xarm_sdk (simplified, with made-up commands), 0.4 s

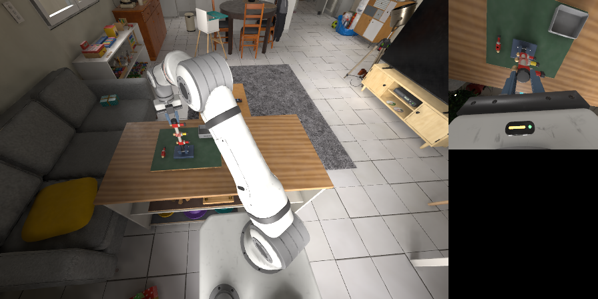R 609 336 1037, 0 0 -100, 31 -95 0, 28. Base. Camera -2 144 1580, 60 -6 -80, -9 -100 0
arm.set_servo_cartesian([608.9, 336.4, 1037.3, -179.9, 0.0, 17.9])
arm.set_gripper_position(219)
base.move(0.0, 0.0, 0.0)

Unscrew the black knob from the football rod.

arm.set_servo_cartesian([609.3, 335.5, 1037.8, -179.9, 0.0, 17.8])
arm.set_gripper_position(335)
base.move(0.2, 0.0, 0.0)
